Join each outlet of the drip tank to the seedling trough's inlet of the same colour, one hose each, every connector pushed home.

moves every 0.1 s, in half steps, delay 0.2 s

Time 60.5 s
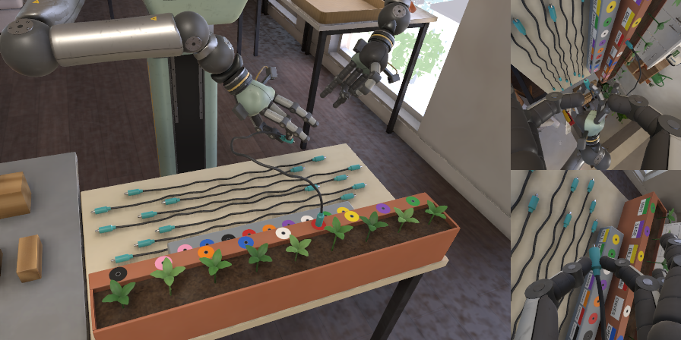C541 R522631437566574487560437450006t500487644i523578645m500511646r477578645e403580425 L564617462454558433533441426024t500522629i523401632m500480631r477402633e599556585

R497498501500500500500
hold
Lr500496496
hold
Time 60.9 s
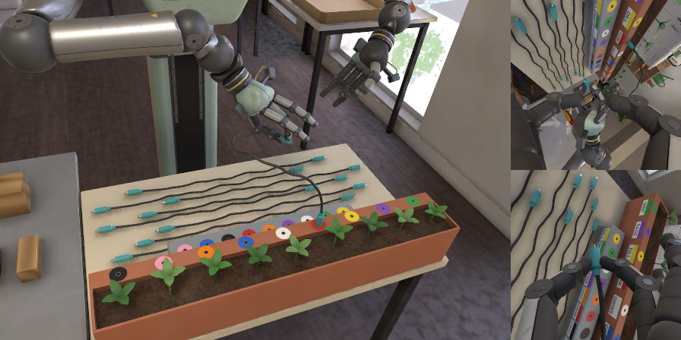C541 R522631437566574487560437450006t500487644i523578645m500511646r477578645e403579424 L564617462454558433533441426024t500522629i523401632m500480631r477402633e599556585

R491496495491488507500
R481494487479474516500 L497498501502500501500
R477496481472466518500 Lr500496496
R474502476471462517500
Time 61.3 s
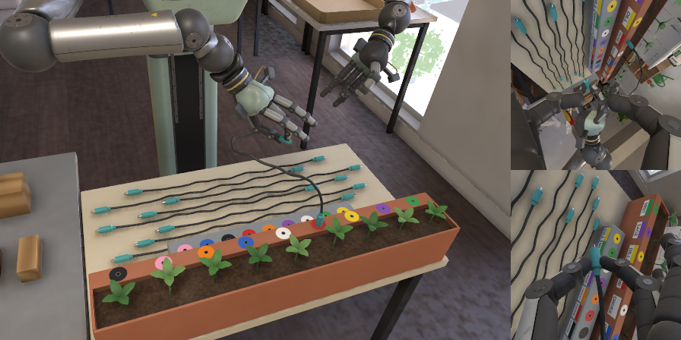C541 R522631437565575487563437454006t500487644i523578645m500511646r477578645e404577424 L563617462454558433533441426024t500522629i523401632m500480631r477402633e599556585

R475504474471462517500
R476506472471462515500
R476508472471460515500 Lr500496496
R476508472473462516500
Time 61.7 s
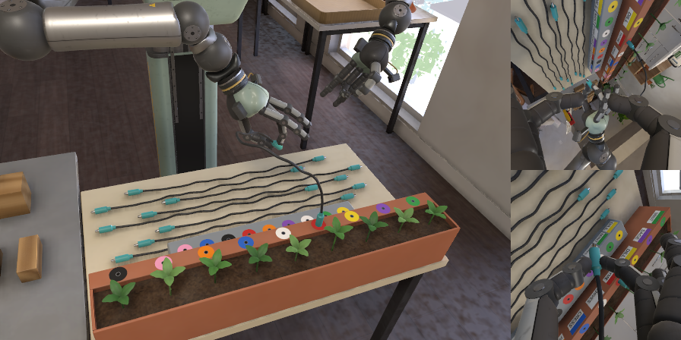C541 R516632431558580487580441492006t500487644i523578645m500511646r477578645e402570423 L564617462454559434533442426024t500522629i523401632m500480631r477402633e600556584

R476506472471462515500
R475506474471462515500
R474506472471462515500e494476498
R474508472471462515500e494474498 Lr500496496
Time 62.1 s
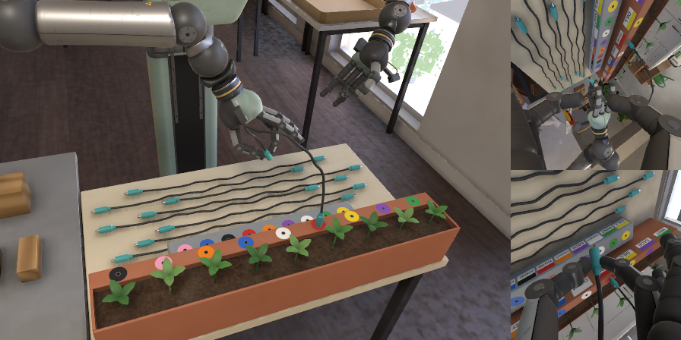C541 R512634425553583486584450524006t500487644i523578645m500511646r477578645e401568422 L564617462454559434533442426024t500522629i523401632m500480631r477403634e600556584

R476508472471462515500
R478508473471460515500
R476506472471460515500
R475508474471462515500
